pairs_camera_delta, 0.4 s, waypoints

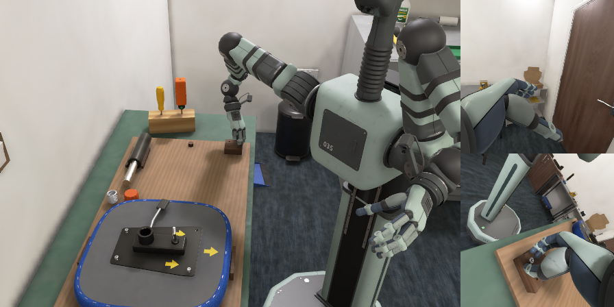R 34 -54 1706, -3 81 59, 29 57 -77, 22, tips 13 22 105, 20 57 105, 5 57 105, -8 34 55. L 233 123 738, -89 41 21, 4 -37 93, 81, tips 13 10 103, 18 -89 104, 3 -89 105, -11 -90 102. Base. Camera 992, 2 -82 -58

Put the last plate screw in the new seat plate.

R: position x=+0 y=+0 z=+0 grip=-15 thumb thumb_x=+0 thumb_y=+8 thumb_z=+0 index index_x=+0 index_y=-8 index_z=+0 middle middle_x=+0 middle_y=-8 middle_z=+0 ring ring_x=+0 ring_y=+0 ring_z=+0 | L: position x=+0 y=+0 z=+0 rotation rx=+0.0 ry=+0.0 rz=+0.1 | base forward=+0 left=+0 turn_left=+0.0
